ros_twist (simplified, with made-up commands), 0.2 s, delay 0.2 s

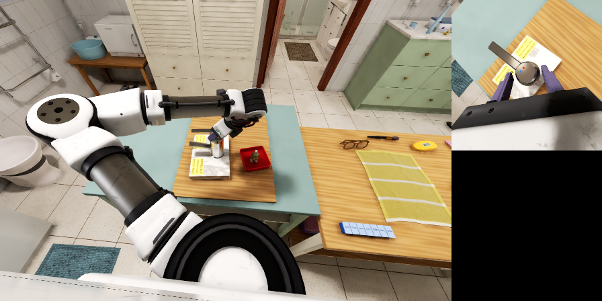R 666 76 176, 32 47 -83, 82 -57 -1, 58. Camera 244 7 623, 61 6 -79, 9 -100 0

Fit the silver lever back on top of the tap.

twist: {linear: {x: 0.001, y: -0.006, z: 0.106}, angular: {x: 0.00, y: 0.00, z: 0.00}}
gripper: {position: 0.058}
